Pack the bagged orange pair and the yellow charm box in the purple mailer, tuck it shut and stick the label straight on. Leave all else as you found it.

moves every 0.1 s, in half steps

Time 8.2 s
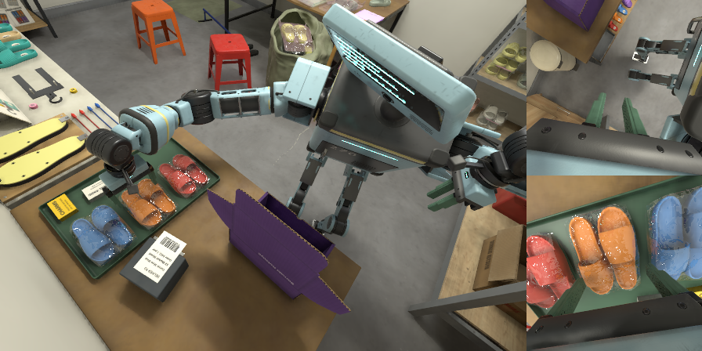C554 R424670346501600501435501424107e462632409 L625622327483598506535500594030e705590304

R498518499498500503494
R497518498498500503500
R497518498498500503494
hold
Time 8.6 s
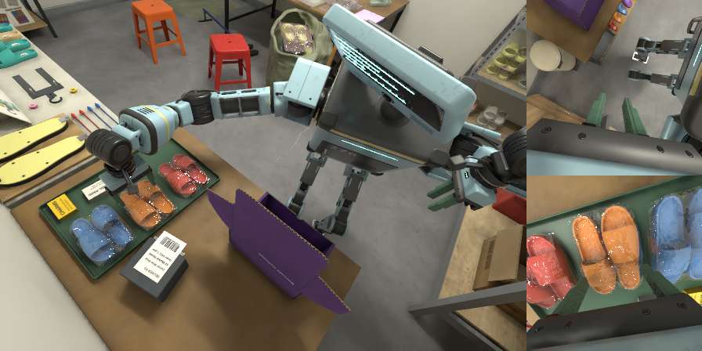C554 R424670346502600501435502424094e462632409 L625622327483598506535500594030e705591304

R497518498498500503497
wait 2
R498498496
R501480494498500503509
R511474493
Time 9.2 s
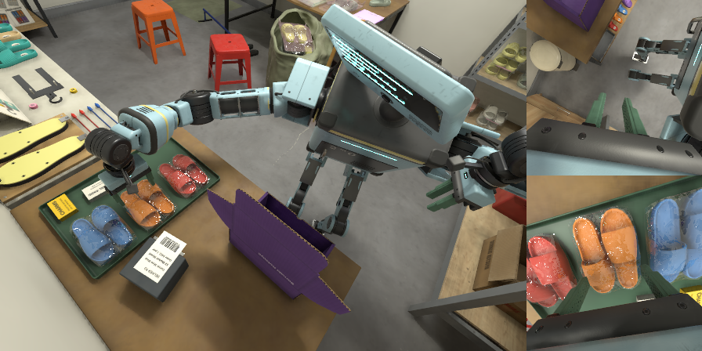C554 R424667345501600501435501424098e462632409 L624622327484598506535500594030e705591304

R521478492498500503518
R525488490
R524492489
R516494493
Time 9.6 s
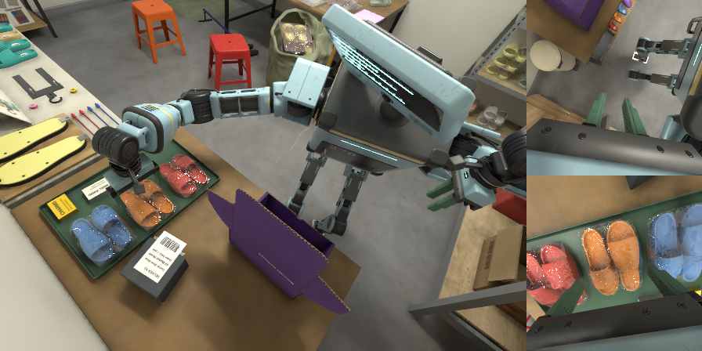C554 R429665343500600500435500424110e462632410 L624622327484598506535500594030e705590304

hold
hold
hold
R503514499
R504526500
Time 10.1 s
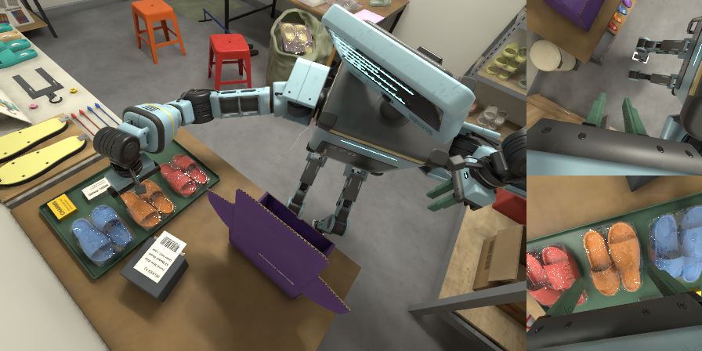C554 R430665343500600500435500424110e462632410 L624622327484598506535500594030e705590304

R503530502
R502524501
R500514500
R500506500500500500497
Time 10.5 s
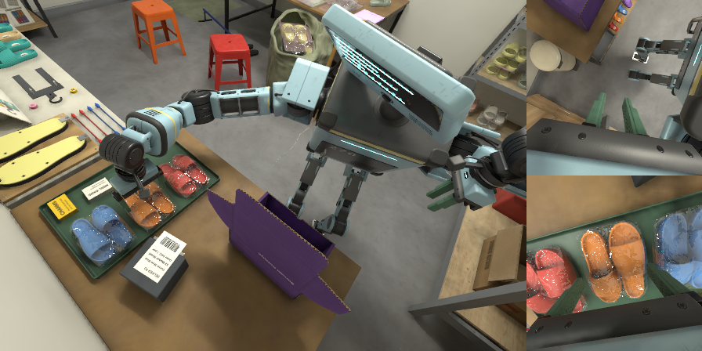C554 R430670343500600500435500424110e462634411 L624622327484598506535500594030e705590304

R500508500
R500510500
hold
R500504500
